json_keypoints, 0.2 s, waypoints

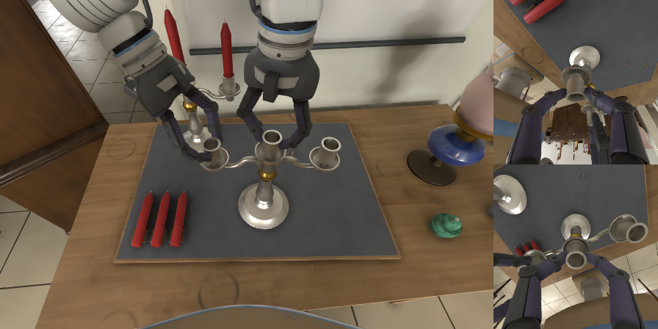R 353 -44 254, 0 0 -100, -42 -91 0, 21, tips 0 -19 145, 0 19 146. L 354 57 235, -18 -43 -88, 92 -38 0, 24, tips 0 21 146, 0 -20 146. Base. Head -1 54. Camera 100 0 530, 59 -1 -81, -1 -100 0
{"right": {"points": [353.2, -44.1, 373.6, 361.6, -25.1, 253.6, 344.4, -62.6, 253.6], "thumb": [0.0, -18.7, 145.4], "index": [0.0, 19.2, 146.0]}, "left": {"points": [375.7, 109.2, 341.2, 374.5, 49.0, 235.1, 333.9, 65.9, 235.1], "thumb": [0.0, 20.7, 145.8], "index": [0.0, -19.8, 146.2]}, "base": [0.0, 0.0, 0.000], "head": [-0.012, 0.937]}

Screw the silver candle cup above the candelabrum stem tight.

{"right": {"points": [352.6, -44.2, 374.4, 361.4, -34.4, 254.4, 343.3, -53.4, 254.4], "thumb": [0.0, 7.6, 132.8], "index": [0.0, -18.0, 126.0]}, "left": {"points": [375.3, 109.3, 341.3, 367.1, 52.0, 235.2, 340.5, 63.1, 235.2], "thumb": [0.0, 13.2, 143.4], "index": [0.0, -9.5, 143.0]}}
